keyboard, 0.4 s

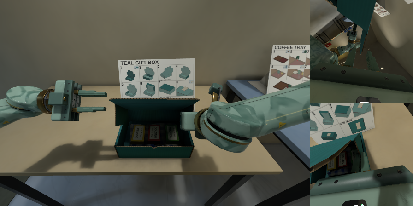R 129 303 292, 0 69 72, 100 2 -2, 2. L -153 206 272, 100 0 1, 0 -69 73, 31. Base. Head 0 38. Camera 471, 0 61 79, 100 0 0

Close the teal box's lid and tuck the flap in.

R> d1 z2 L> d24 r2 w2 x9
